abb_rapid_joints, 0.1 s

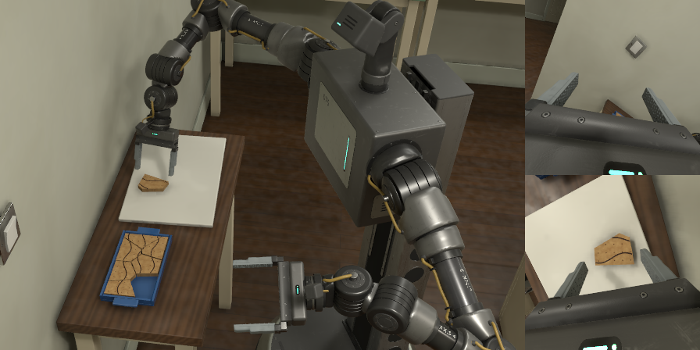R joints 101 59 -124 108 -43 3 -102, 512 -345 65, 21 33 -92, 86 -52 0, 90. L joints -15 61 34 144 -35 -26 -67, 479 386 336, 96 -28 -7, -22 -88 43, 110. Torso joints 716. Camera 734 1175 1325, -26 -72 -64, -95 31 4
T_ROB_R: MoveAbsJ [101.1,59.2,-123.6,108.0,-42.9,2.8,-101.9], vmax, fine, tool0;
T_ROB_R: g_MoveTo 90.3;
T_ROB_L: MoveAbsJ [-15.2,61.0,34.5,143.9,-34.9,-26.3,-67.0], vmax, fine, tool0;
T_ROB_L: g_MoveTo 110.0;
Set_torso [716.4];

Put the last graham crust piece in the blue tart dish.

T_ROB_R: MoveAbsJ [100.9,59.0,-123.5,108.0,-42.9,2.7,-101.5], vmax, fine, tool0;
